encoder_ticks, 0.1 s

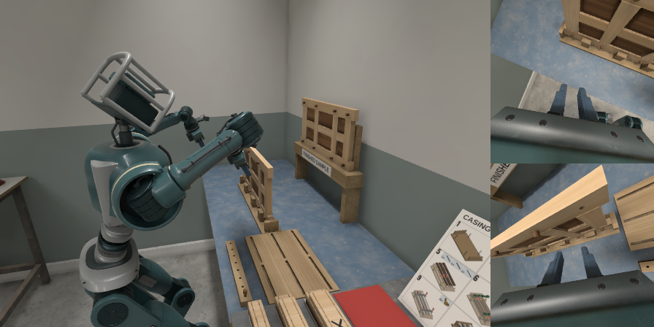R joints 121 8 -110 99 86 -59 117, 487 71 271, 51 19 -84, -28 -88 -37, 35. L joints 81 86 -58 122 83 -94 28, 407 401 299, 40 10 -91, -7 -99 -14, 22. Torso joints 339. Base. Camera -16 -929 692, 42 85 -33, 89 -45 -3
3421,2137,800,3172,3028,1372,3384,35,2975,3025,1392,3431,2998,973,2368,22,339,0,0,2048

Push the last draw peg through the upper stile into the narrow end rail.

3397,2250,804,3250,3107,1374,3301,35,2974,3025,1392,3432,2997,973,2369,22,340,0,0,2048
